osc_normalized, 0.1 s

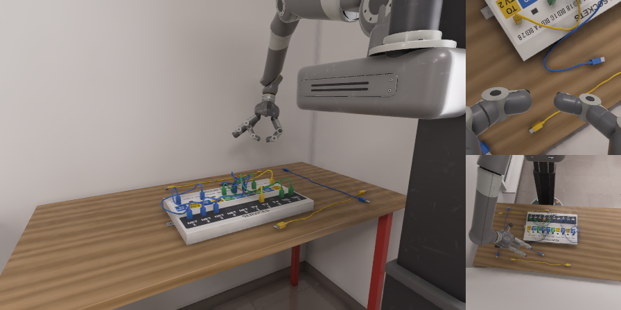R 691 -90 198, -18 25 -95, 53 84 12, 23, tips 0 -24 158, 30 125 157, 0 22 160, -30 125 157. Base. Camera -281 504 404, 88 -41 -23, -42 -91 -1

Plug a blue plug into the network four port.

[0.000, 0.000, 0.000, 0.000, 0.000, 0.000, 0.71, 0.000, 0.000, 0.000, 0.000, 0.000, 0.000, 0.000, 0.000, 0.000, 0.000, 0.000, 0.000, 0.000, 0.000, -0.002]
